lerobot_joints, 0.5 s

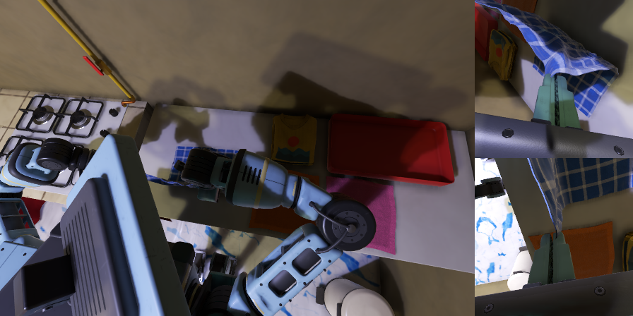R joints 141 45 -90 128 110 -93 -6, 373 -166 246, 3 0 -100, 100 0 3, 2. L joints 101 61 -56 133 106 -64 -102, 393 122 251, 10 -71 -69, -11 69 -72, 2. Torso joints 382. Base. Camera 242 -317 898, 33 16 -93, 16 -98 -11
{"right_j1.pos": 140.6, "right_j2.pos": 45.2, "right_j3.pos": -89.5, "right_j4.pos": 128.3, "right_j5.pos": 110.3, "right_j6.pos": -92.7, "right_j7.pos": -6.4, "right_grip.pos": 2, "left_j1.pos": 100.8, "left_j2.pos": 61.5, "left_j3.pos": -56.0, "left_j4.pos": 133.1, "left_j5.pos": 105.9, "left_j6.pos": -63.9, "left_j7.pos": -102.1, "left_grip.pos": 2, "t1.pos": 381.7, "forward.pos": 0.0, "left.pos": 0.0, "turn_left.pos": 0.0}

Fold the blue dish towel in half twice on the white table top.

{"right_j1.pos": 139.1, "right_j2.pos": 45.8, "right_j3.pos": -90.0, "right_j4.pos": 131.7, "right_j5.pos": 110.1, "right_j6.pos": -91.6, "right_j7.pos": -3.9, "right_grip.pos": 3, "left_j1.pos": 98.3, "left_j2.pos": 63.6, "left_j3.pos": -56.5, "left_j4.pos": 137.1, "left_j5.pos": 103.7, "left_j6.pos": -61.6, "left_j7.pos": -101.1, "left_grip.pos": 3, "t1.pos": 381.7, "forward.pos": -0.3, "left.pos": 0.0, "turn_left.pos": 0.0}
